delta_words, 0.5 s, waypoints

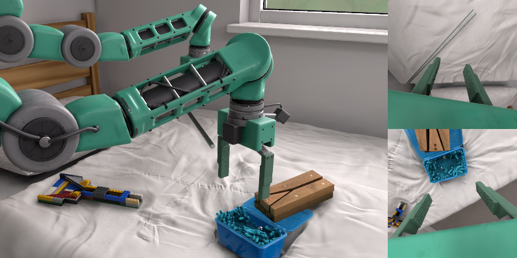R 99 378 746, 0 100 0, 61 0 -79, 104. L 11 357 1282, -4 100 7, -77 1 -64, 52. Base. Camera 595, 0 34 94, 100 0 0

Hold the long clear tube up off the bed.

R down 26 near 1 tipaway 0 L right 20 down 60 away 48 tipaway 1 cw 29 tipleft 1
